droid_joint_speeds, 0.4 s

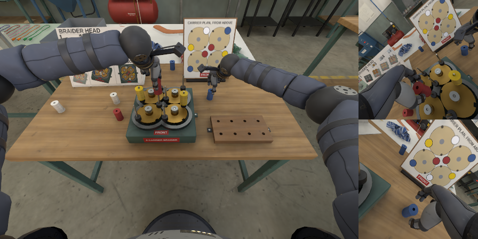R joints 80 28 -90 66 58 -53 46, 725 -168 76, 1 0 -100, 100 5 1, 54, tips 15 12 125, 24 81 125, 7 81 125, -10 40 66, -21 39 59. L joints 95 33 -89 104 59 -82 76, 581 86 216, 1 -1 -100, -100 -4 -1, 25, tips 15 -25 124, 24 -65 126, 6 -65 125, -10 -43 56, -22 -42 51. Torso joints 685. Base. Head 0 52. Camera 126 0 570, 62 0 -78, 0 -100 0

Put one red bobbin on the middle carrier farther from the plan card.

[0.00, 0.00, 0.00, 0.00, 0.00, 0.00, 0.00, 0.43, 0.000, 0.000, 0.000, 0.000, 0.000, 0.000, 0.000, 0.000, 0.000, 0.000, 0.000, 0.000, 0.000, 0.000, 0.000, -0.10, 0.02, -0.04, 0.01, -0.11, 0.07, 0.03, 0.89, 0.000, 0.000, 0.000, 0.000, 0.000, 0.000, 0.000, 0.000, 0.000, 0.000, 0.000, 0.000, 0.000, 0.000, 0.000, 0.000, 0.000, 0.000, 0.000, 0.00, 0.00]
